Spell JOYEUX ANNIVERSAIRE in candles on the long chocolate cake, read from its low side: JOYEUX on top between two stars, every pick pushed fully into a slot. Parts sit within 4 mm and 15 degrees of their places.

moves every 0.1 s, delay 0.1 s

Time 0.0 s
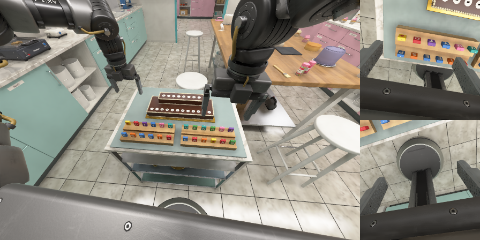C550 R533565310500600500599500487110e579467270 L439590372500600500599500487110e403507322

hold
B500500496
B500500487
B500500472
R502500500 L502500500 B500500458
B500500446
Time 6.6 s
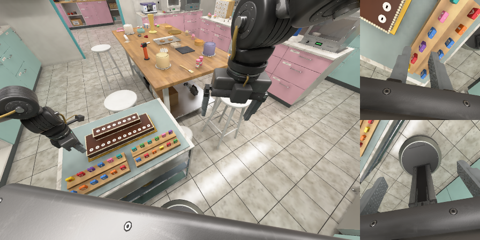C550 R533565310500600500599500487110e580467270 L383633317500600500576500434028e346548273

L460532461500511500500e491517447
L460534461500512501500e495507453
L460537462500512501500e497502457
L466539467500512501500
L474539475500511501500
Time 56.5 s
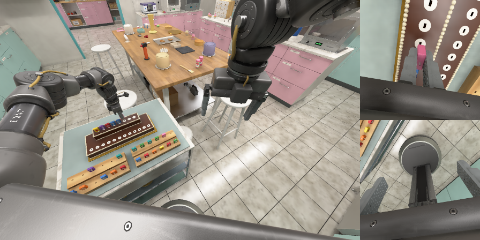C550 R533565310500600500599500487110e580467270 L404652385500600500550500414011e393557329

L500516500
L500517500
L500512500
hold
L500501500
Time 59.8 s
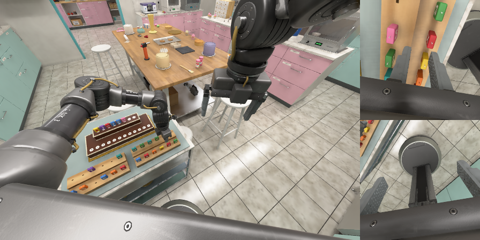C550 R533565310500600500599500487110e579467270 L479662347500600500551500414029e426567338

hold
hold
hold
hold
L501502500
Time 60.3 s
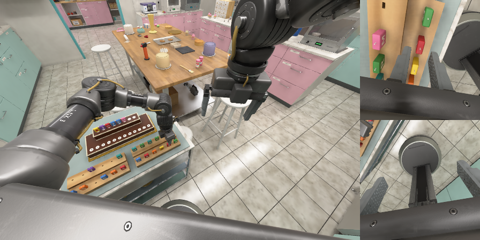C550 R533565310500600500599500487110e580467270 L483663346500600500551500414029e429567338

L500513500
L499526500
L499531500
L500526500
L500515500
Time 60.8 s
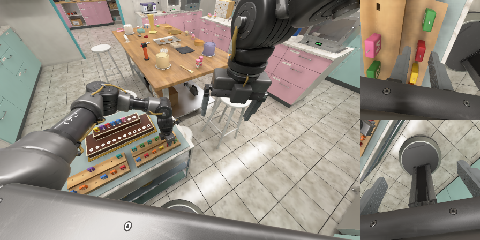C550 R533565310500600500599500487110e579467270 L483671346500600500550500414029e430573337

L500506499
hold
hold
hold
hold
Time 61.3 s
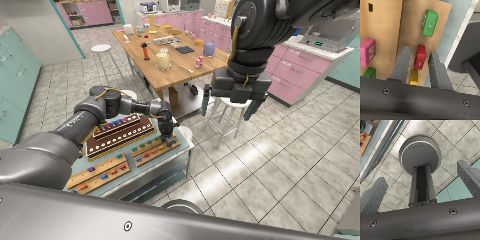C550 R533565310500600500599500487110e579467270 L483675346500600500550500414029e430576337

L500500500500500500471
hold
hold
hold
hold
hold
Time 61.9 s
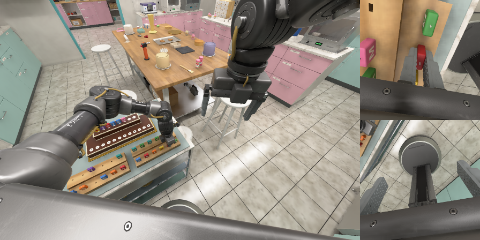C550 R533565310500600500599500487110e579467270 L483675346500600500550500414011e430576337

L500498500
L500491500
L500481500
L500472500
L498467501
L487467508
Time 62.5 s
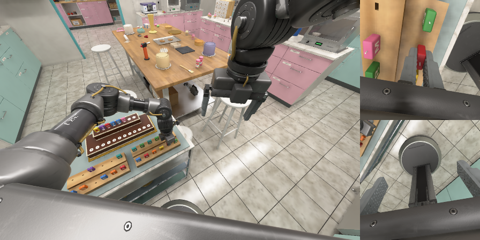C550 R533565310500600500599500487110e579467270 L483669346500600500550500414011e429572337

L474470517e477472502
L460476525e468475499
L453481528
L448485531
L448486532
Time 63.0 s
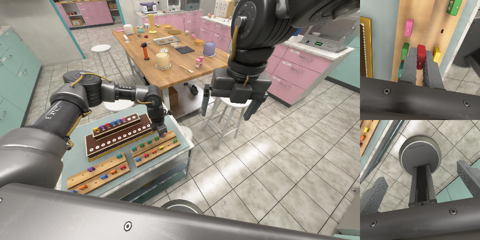C550 R533565310500600500599500487110e579467270 L470656354500600500550500414011e417561338

L448487532
L448487532
L448487532
L448487532e481487494
L449487531e486486495
